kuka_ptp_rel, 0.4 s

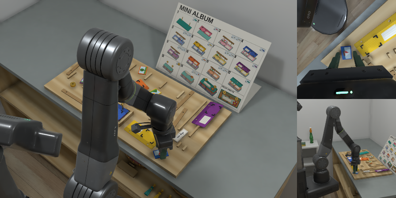R joints 9 25 119 1 35 46, 356 -111 40, 1 0 -100, 82 57 1, 42. Torso joints 415. Camera -380 -340 1145, 63 24 -74, 35 -94 0

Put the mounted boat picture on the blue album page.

PTP_REL {A1 0.11, A2 1.17, A3 0.32, A4 0.02, A5 -1.49, A6 -0.13}
